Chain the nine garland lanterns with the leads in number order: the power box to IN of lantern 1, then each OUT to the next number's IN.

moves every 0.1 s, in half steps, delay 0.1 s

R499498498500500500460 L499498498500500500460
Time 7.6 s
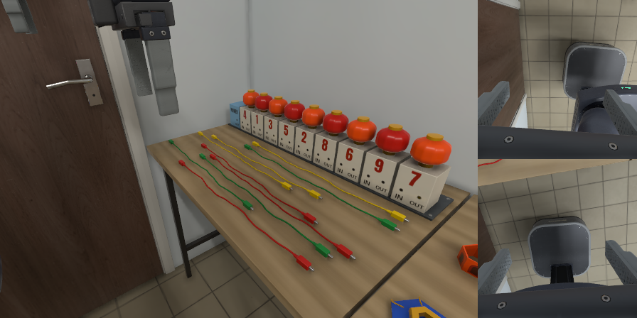C527 R471517329500600500551500414110e447445256 L396494384500600500552500414110e331443341

R502500496500502497460 L505502497502498499460
R507500490504502495460 L517506496504496495460
R518502480506506491500 L537516493506494491500
R532504470505508487460 L560526491509492489500
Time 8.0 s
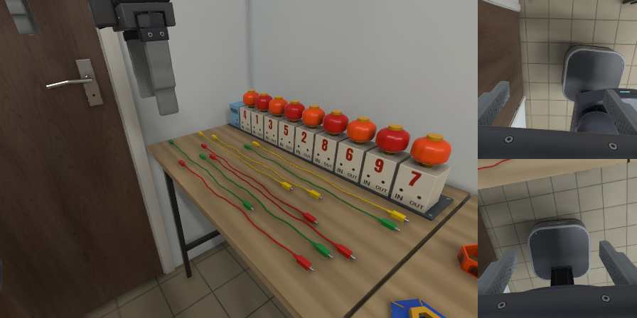C527 R473517328503600502550500413082e446445253 L400496384503600502554500416097e332443342

R545506463506508484460 L581534489511492487460
R553506457508510484460 L595542489512492486460
R557508452508510484468 L604546487511490485460
R557508452507510483500 L604546487511490485466
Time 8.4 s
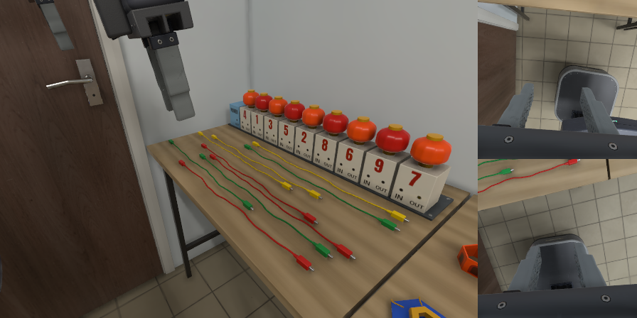C527 R483519320515599506544499410024e444443246 L419504382511599510559502419040e339442347

R555506453507510483500 L604546487511490485500
R553506454507510485500 L602544488511492485500
R553508454507508485500 L601544490511490485500
R555508453507510483500 L601544490513490483500
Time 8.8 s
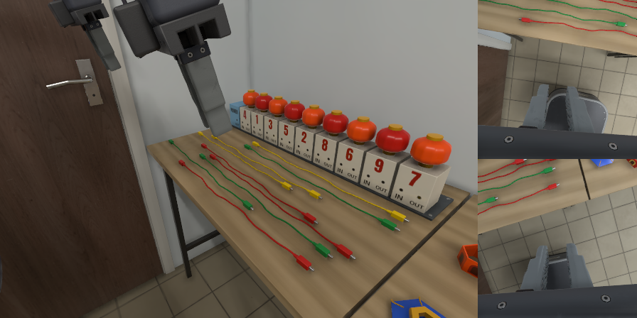C527 R495521310526596510537499407021e443442239 L441514380520596519565501424020e353442355

R547506459507510483500 L589538491513490483500
R540504464507510483500 L577532491511492485500
R529502475507508485500 L557522494510492486500
R517502486505506489500 L534514496507494490500
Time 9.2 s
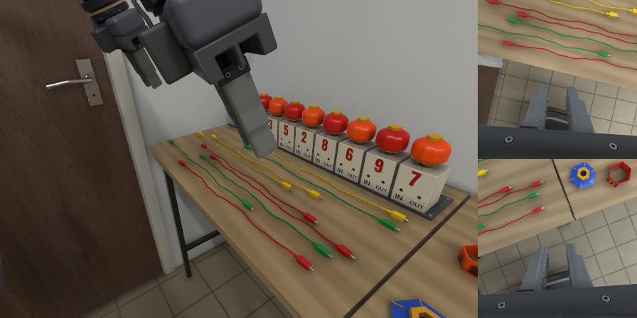C527 R504522303538592512531500405021e441442235 L457521379528592528570500428020e366443358

R507500493 L515508497
L504502499
L500498500502500499500
R499498498
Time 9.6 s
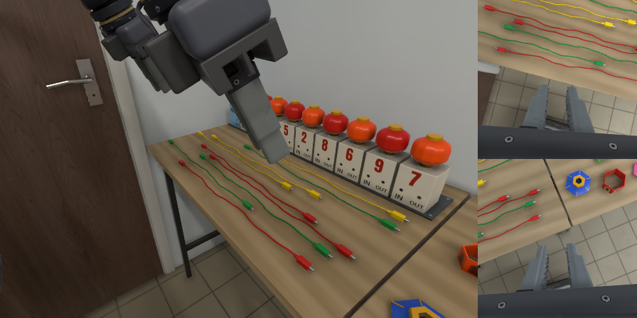C527 R505523302540591513530500404021e441442234 L459523378530591530571500429020e368443358

hold
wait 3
R496498498 L497498500
hold
hold
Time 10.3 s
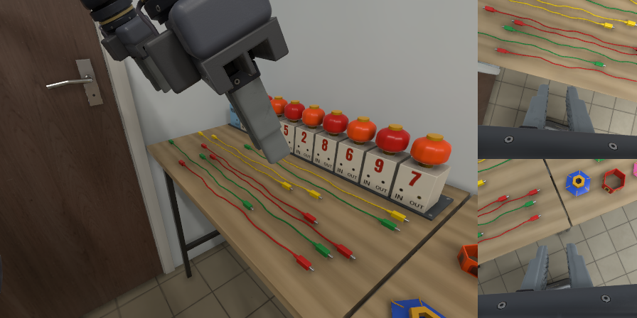C527 R505523302540591513530500404021e440441234 L459523378530591530571500429020e368443358

L497498500
hold
B501501500
B506505501
B516511503
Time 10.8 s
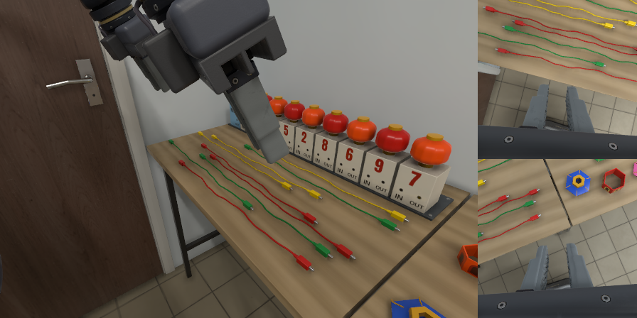C527 R505522303540591513530500405021e441442235 L459522379530591530571500429020e368443359

B527520505
B536527507
B544533509
B549537510
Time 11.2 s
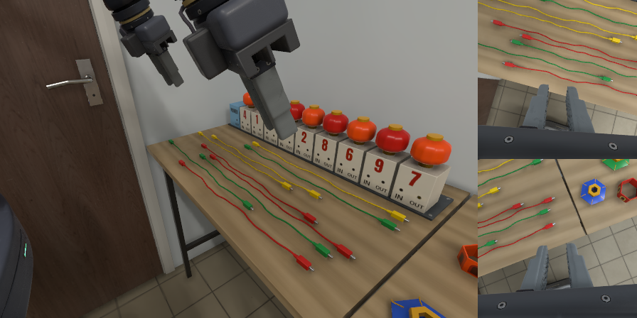C527 R511522322540591514532500405021e448442252 L464522397529591531572500431020e373443375

B552539510
B553540511
B552539511
B547536509
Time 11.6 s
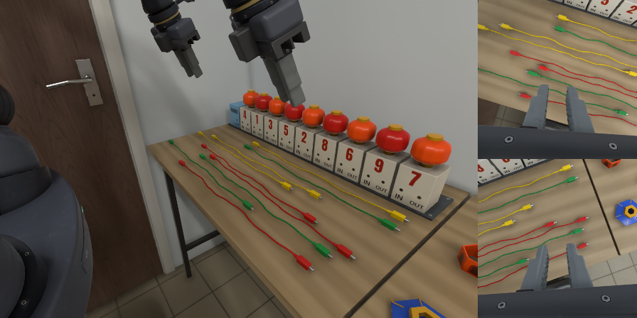C527 R519523348539591514534500406021e456442273 L469523422528591531574500433020e378443394

B541531508
B533524507
B524517505
L499498496 B512509502
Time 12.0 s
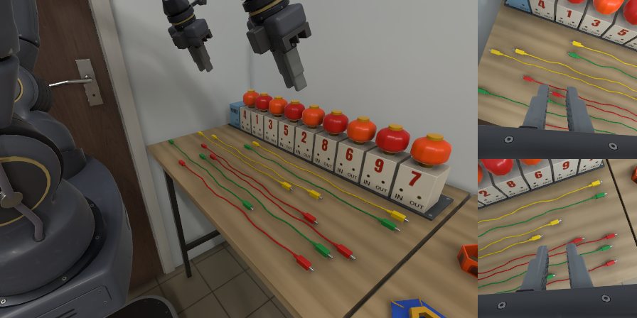C527 R525523371539591515536500407021e465441298 L474523444528591532576500434020e383443417

hold
hold
hold
hold
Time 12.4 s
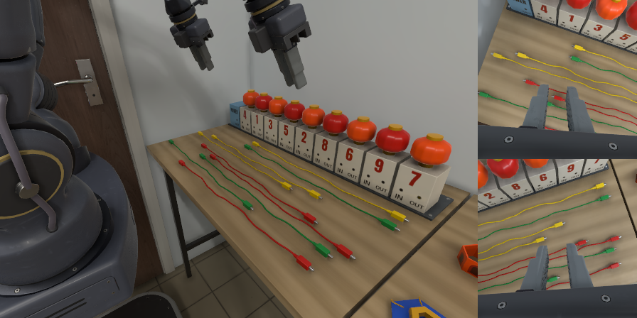C527 R525522371539591515536500407021e465441299 L473522444528591532576500434020e384443418

R501500502
hold
hold
R505504497 L503504498
R512514496500502500500 L510514500500498500500
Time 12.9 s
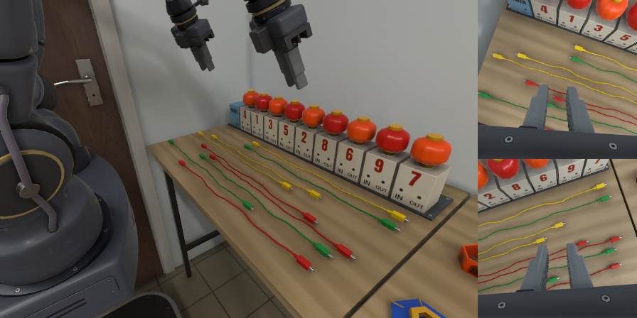C527 R525522372539591515536500407021e466442299 L474522445527591532576500435020e384443418

R527528493502510499500 L521528502499490498500
R539540489502520499500 L530540503500480497500
R550554487504530499500 L538552505500470497500
R554560486504536499500 L541560505499464496500
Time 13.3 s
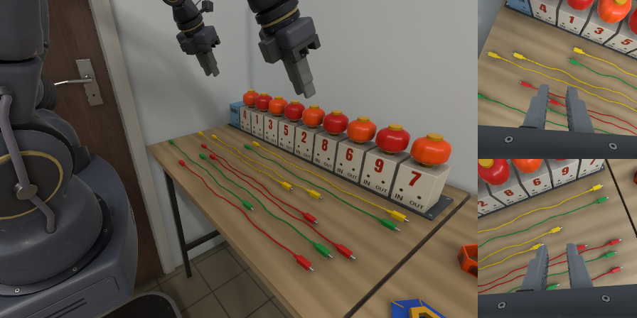C527 R532529370541591512527501404021e470443305 L479529446525590535582499442020e394446420

R556560485504538499500 L542562507501464494500
R557562484504538499500 L543564506501462494500
R558562485505536497500 L543562506499464496500
R556562485505538497500 L542560507498464494500
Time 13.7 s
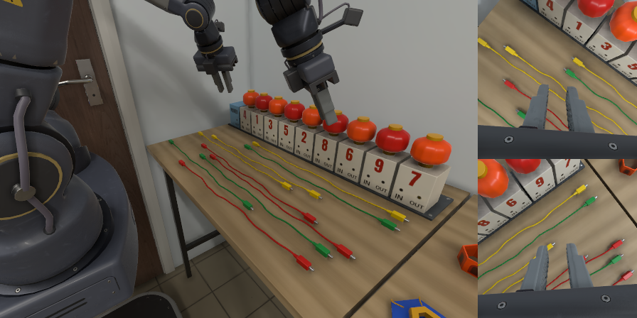C527 R544543367543590504500504400021e477448316 L488543447518590540594497466020e412451420

R556562485503538498500 L540562508500464493500
R556562485504538499500 L540564508501462494500
R556564485506538498500 L540566508499462496500
R556564485505536497500 L539564509499464496500
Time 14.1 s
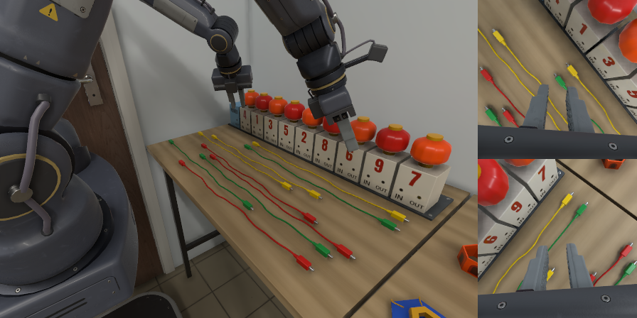C527 R556556365544590494474507404021e485456328 L497556449509589544599493492020e428461418

R554566483503538498500 L537566510501464494500
R553564484504538499500 L535566512501462494500
R550562484506536498500 L531564512501464494500e557572501
R547560484505536497500 L526562513498464494500
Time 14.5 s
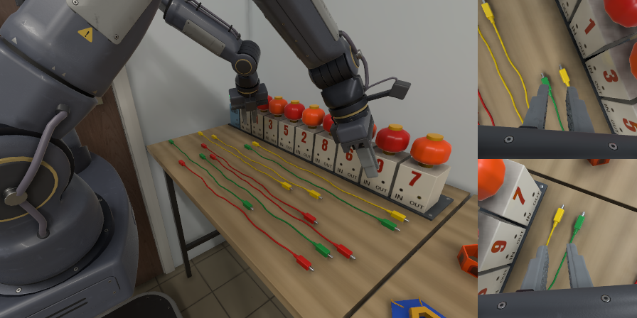C527 R568570362542590486449510415021e494468337 L505570451500589545598490519020e442474417

R538554485503538498500 L522556514498464494500
R529544489503536498500 L515544514499464496500
R517530493503526498500 L504528509500474497500
R508518494503518498500 L499518506500482497500
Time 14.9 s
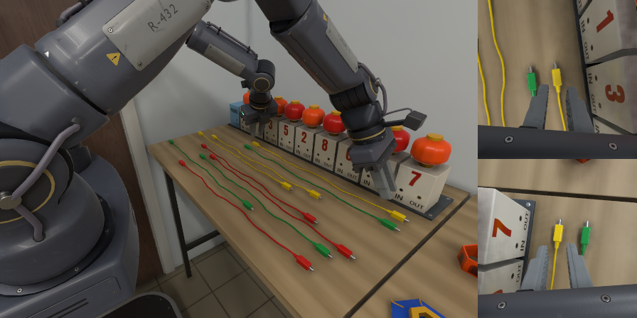C527 R576581359538590477429513431021e499480343 L509581454492590543589487543020e449486417

R502506496502510499500 L498506504500490497500
hold
hold
hold
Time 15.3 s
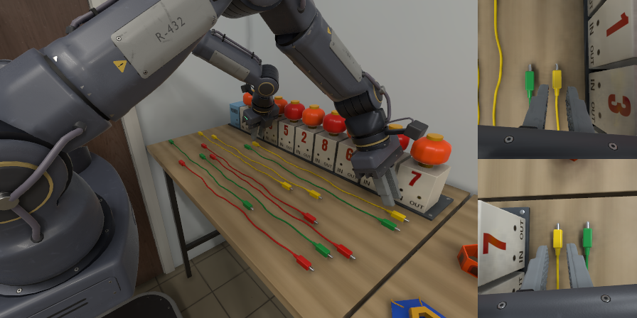C527 R577583358537590476425514436021e500481343 L509583455490590543586486549020e450488417

hold
hold
R498496501
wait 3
R507516493500502503500 L494518509
R514534485498504504500 L491534519500498503500
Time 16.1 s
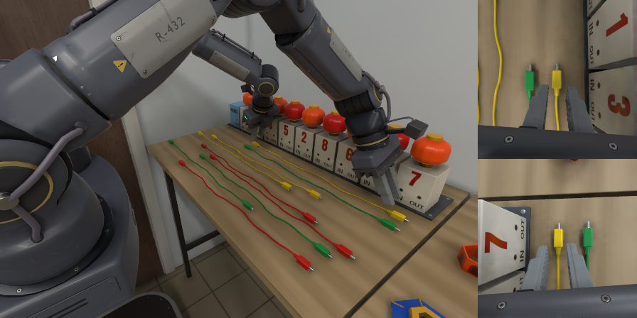C527 R577582359537590476425514436021e500481343 L509583455490590543586486549020e450488417

R514540482 L491540521
R510530490500502500479 L495528513498500501480
R504514495 L496514508
R500504497 L497506502
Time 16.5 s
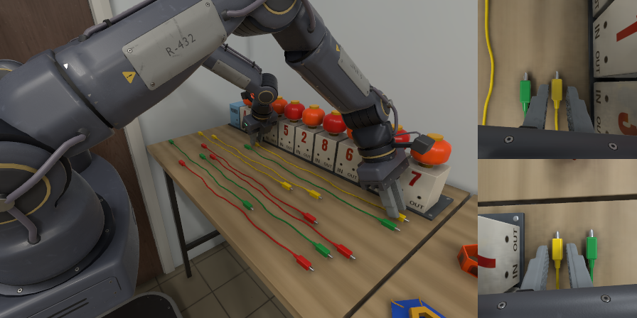C527 R580590356535590474423512437021e504488343 L508590459489590542586488549020e451493419

R499500498 L497502500
hold
hold
R497494500 L497496500
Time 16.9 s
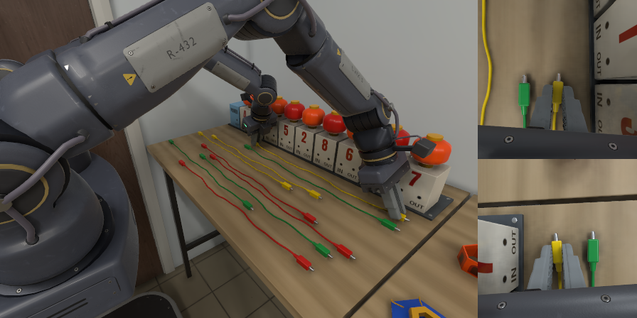C527 R580590356535590475423512437011e504488343 L508590459489590542586488549011e451493419

R494476499 L496476498
R490450500500498500500 L492452496500502500500
R478426513502490499500 L484428499501510502500
R462418532502482499500e468432483 L477418506502518503500
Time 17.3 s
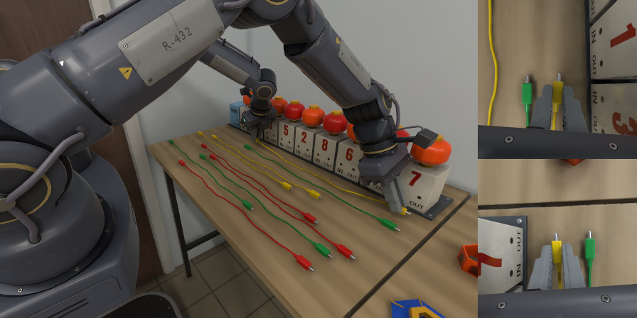C527 R578582357536590476425513435011e501481342 L507582459490590543588488547011e448486419

R446424556504476499500e460434489 L473424514501524504500
R436442573504474499500e457446499 L472442520501526504500
R430462584506470501500e458462510 L473462527502528506500
R432478588504470499500e464474516 L474480526502528506500
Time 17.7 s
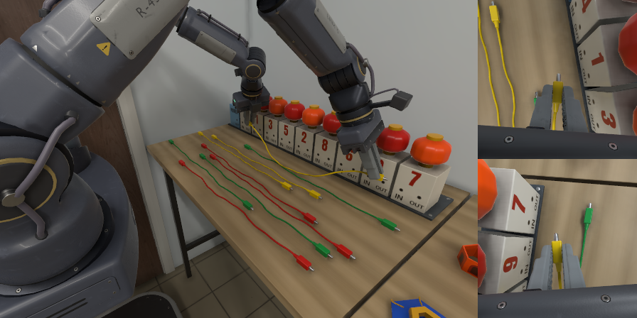C527 R566570370540591486438515423011e492469341 L502570462495589545595491530011e440475421

R433490589507470500500 L475490527502528506500
R435496591507472500500 L477496529502528506500
R437498587504472499500 L478498528502528506500
R436500590506472498500 L479498530502528506500e474494529
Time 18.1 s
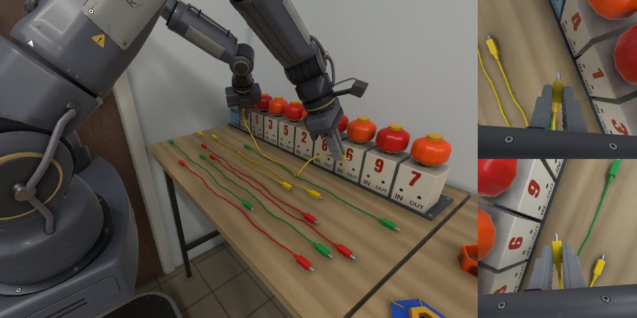C527 R553569389542591498455519412011e486466345 L497569468500588547599495510011e435471425

R436498590507470500500 L479498530501530504500
R437500587507472500500 L478498528501528504500
R438498589506472498500 L477498526502528506500
R436498590506470498500 L478498528502528506500
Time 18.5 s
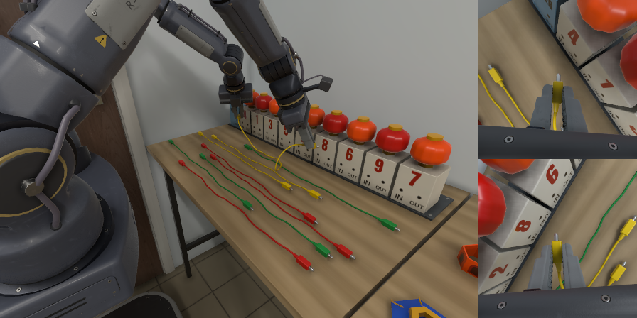C527 R541569405542590509472523407011e482466349 L494569474506588547600498491011e430470429

R437498587506470501500 L478500528501528504500
R435498588506470501500 L480498527501528504500
R436498590507472500500 L478498528502530506500
R438498586506472498500e494522526 L478498528502528506500
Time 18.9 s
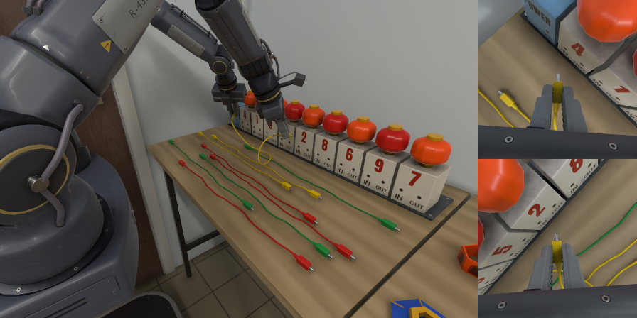C527 R527569427538589523495527404011e477469356 L489569481513588545595503468011e423468434

R440498587506470498500 L478498528502528506500
R440498587507470500500 L481498528501528504500
R436500590507472500500 L479500530501528504500
R440502587507472500500 L480502527502528506500
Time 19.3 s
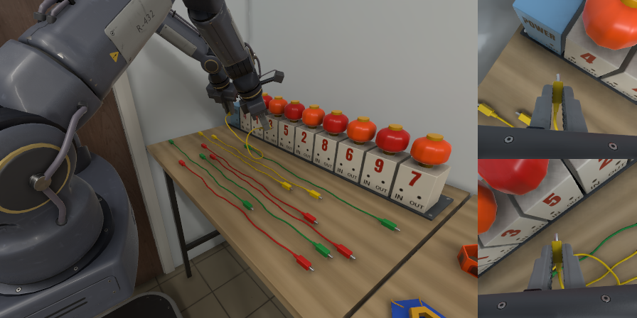C527 R516569443534588533513530406011e476473360 L485569486517588543588506452011e418468438

R442510591507470500500 L485510530502530506500
R449520590507470500500 L489520533502528506500
R456532590506472498500 L494534536502528506500
R469540581506472498500 L502538533501528504500
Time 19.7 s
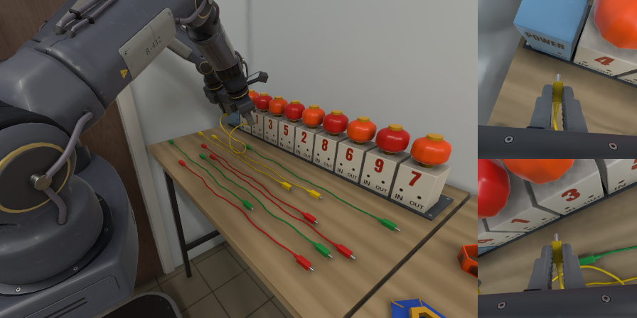C527 R503573464525586543534534412011e475486370 L482573494523589540574511433011e413472445

R481542563507470500500 L507542527501530504500
R493536542507472500500 L508536519501528504500
R499526523507478500500 L508526511502522503500
R504514509504486499500 L505514504502514503500
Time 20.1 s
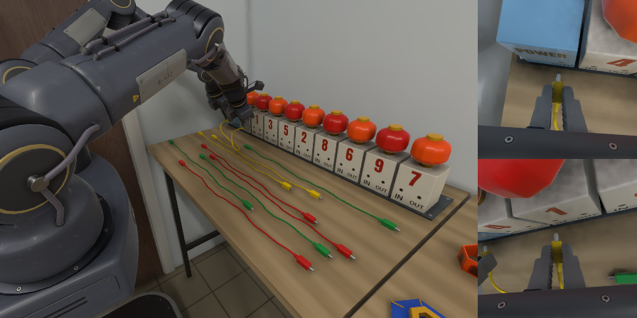C527 R500581475517584551550537422011e478500374 L484581499527590535559513421011e411480452

R503504500 L502504499
hold
hold
hold
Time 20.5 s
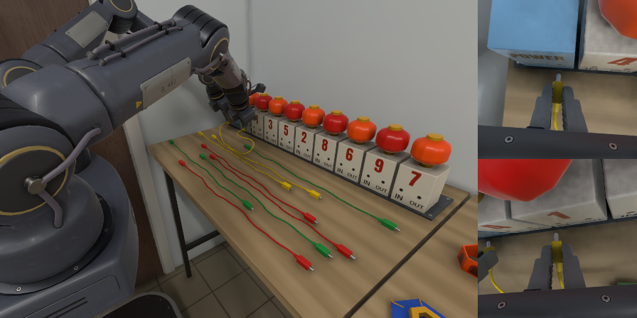C527 R501582476515584552553538424011e479501374 L484582499527590535557514419011e412481452

hold
hold
R499500496 L500498497
L502498496
R501500494 L502498496500502500500
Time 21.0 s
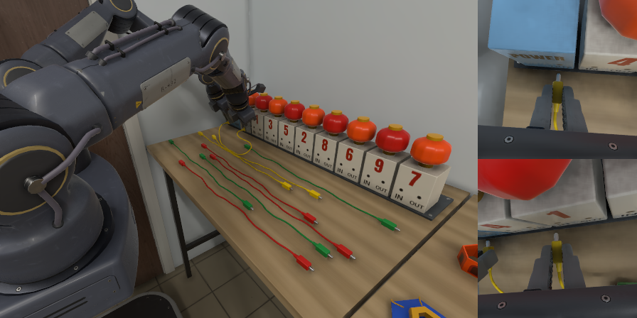C527 R501582475515584552553538424011e479501374 L484582499527590535557514419011e412481452

hold
hold
R499496498500498500500
R503496500 L503496500
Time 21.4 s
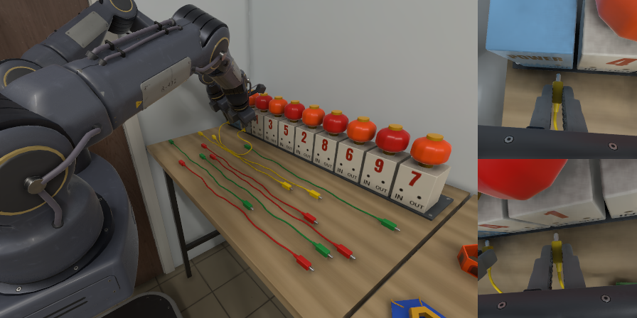C527 R501582475515584552553537424011e479501373 L484582499527590534556514419011e411481453

R510498503 L507496507498498501500
R513500505 L511498509
R515498504 L511498509500500503500
R515496504 L512498506
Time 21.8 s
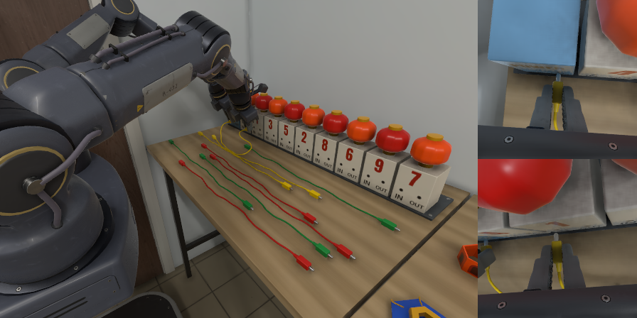C527 R503582477515584552553537424011e480504374 L486582501526590534557514419011e413484453

R516496506 L515494507
R520496508 L520494510
R527494510 L524496513
R526494509 L522494514
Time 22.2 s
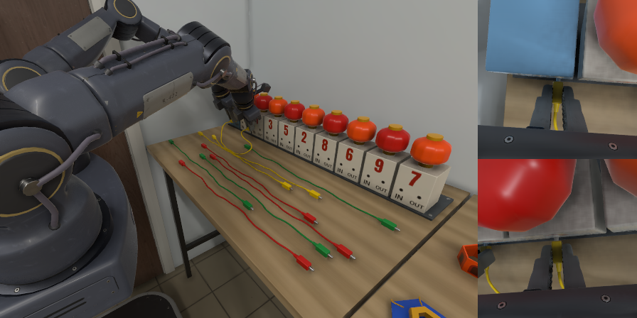C527 R505582477513585551553537424011e480508375 L488582502524591533556514419011e414486454

L518496512
R518494504 L517494510504500495500
hold
hold
